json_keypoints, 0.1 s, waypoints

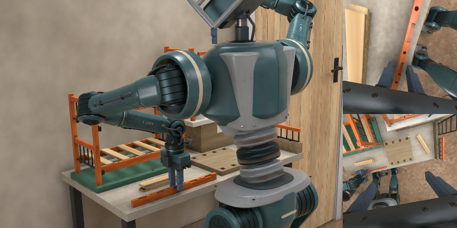R 389 -288 1281, -1 0 -100, 0 -100 0, 110. L 296 46 808, 0 0 -100, -100 -1 0, 29. Base. Camera -863 927 1406, 78 -58 -23, -61 -79 -4
{"right": {"points": [389.8, -288.6, 1401.1, 389.0, -223.2, 1281.3, 388.9, -353.2, 1281.0]}, "left": {"points": [296.9, 45.8, 927.9, 271.8, 45.9, 808.0, 321.0, 46.3, 807.8]}, "base": [0.0, 0.0, 0.000]}

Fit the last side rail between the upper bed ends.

{"right": {"points": [389.0, -288.0, 1401.2, 388.9, -223.0, 1281.2, 388.9, -353.0, 1281.2]}, "left": {"points": [297.1, 45.6, 915.4, 272.2, 45.3, 795.5, 321.3, 45.9, 795.3]}, "base": [-0.3, 0.0, 0.000]}
